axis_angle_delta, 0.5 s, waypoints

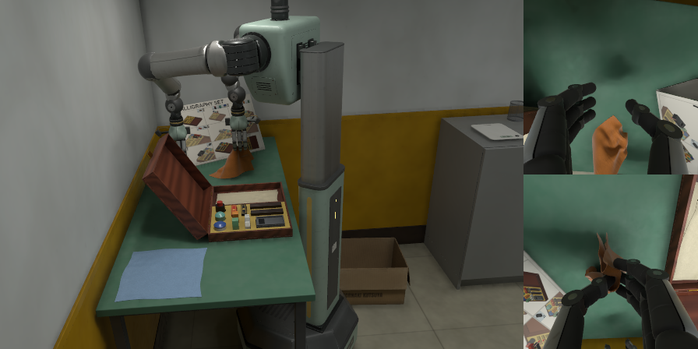R 318 -87 145, 0 0 -100, -56 83 -1, 0, tips 0 -2 143, 23 13 146, 0 13 150, -23 13 147. L 537 63 116, -1 0 -100, 58 -81 0, 44, tips 0 31 145, 23 -30 147, 0 -30 147, -23 -30 147. Base. Camera -717 1428 858, 47 -77 -42, -86 -51 -4

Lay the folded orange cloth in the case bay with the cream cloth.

right position: -3.2 -1.6 -1.9; thumb: 0.0 1.7 -1.0; index: 0.0 0.0 0.0; middle: 0.0 -2.1 -0.8; ring: 0.0 0.1 0.0
left position: -1.2 -0.9 0.7; rotation: -0.04 0.08 -1.00 0.9; gripper: 4.4; thumb: 0.0 0.0 0.1; index: 0.0 0.0 0.0; middle: 0.0 0.0 0.0; ring: 0.0 0.0 0.0
base: 0.0 0.0 0.0
